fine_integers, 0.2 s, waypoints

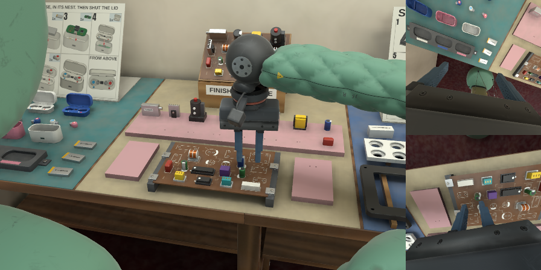R 618 -207 894, 0 0 -100, 2 100 0, 26. L 679 293 1086, 0 0 -100, 0 -100 0, 110. Camera -57 -213 1350, 85 12 -52, 12 -99 -4
61845,-20707,89357,382,31395,-50,2632,67912,29346,108553,31415,13,-30,11000

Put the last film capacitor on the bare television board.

64648,-24352,89224,-3995,31149,-49,2632,67957,29286,108601,31429,20,-28,11000
